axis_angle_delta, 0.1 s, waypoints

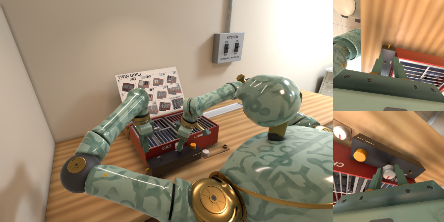R 466 99 125, 20 17 -96, -64 77 0, 34. L 473 268 177, 0 -1 -100, 100 -1 0, 28. Base. Camera -81 432 606, 81 -40 -43, -46 -89 -4

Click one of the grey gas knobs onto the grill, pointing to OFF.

right position: 0.0 0.0 -1.7; rotation: 0.00 0.03 -1.00 1.7; gripper: 0.0
left position: 0.0 0.0 0.0
base: 0.0 0.0 0.0
